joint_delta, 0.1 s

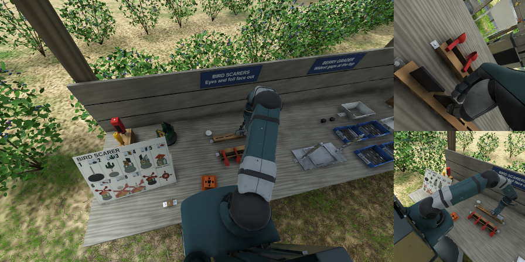R joints 28 64 67 77 147, 537 -243 75, 21 25 -94, -98 2 -22, 14, tips 15 28 124, 21 57 126, 4 57 125. Torso joints 709. Base. Camera 13 160 852, 59 -11 -80, -17 -98 0

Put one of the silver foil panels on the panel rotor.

R500508497494500501t500500500i500500500m500500500
